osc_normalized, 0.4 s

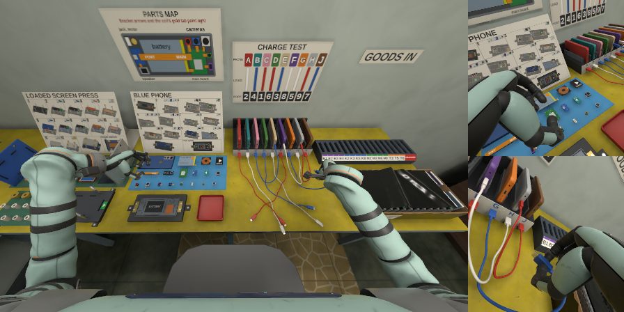R 420 -336 918, 17 -4 -98, 85 -50 17, 0, tips 17 31 90, 16 44 92, 6 38 53. L 378 284 1012, -8 -57 -82, -99 15 0, 14, tips 14 -21 91, 14 -58 91, 6 -37 62. Base. Head 0 49. Camera 97 0 1443, 62 0 -79, 0 -100 0

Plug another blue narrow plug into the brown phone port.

[-0.182, 0.076, 0.003, 0.013, 0.014, 0.457, 1.00, 0.000, 0.000, 0.000, 0.000, 0.000, 0.000, 0.000, 0.000, 0.000, 0.000, -0.002, -0.001, 0.000, 0.000, 0.000, 0.64, 0.000, 0.000, 0.000, 0.000, 0.000, 0.000, 0.000, 0.000, 0.000, 0.000, 0.000, 0.000, 0.000, 0.000]
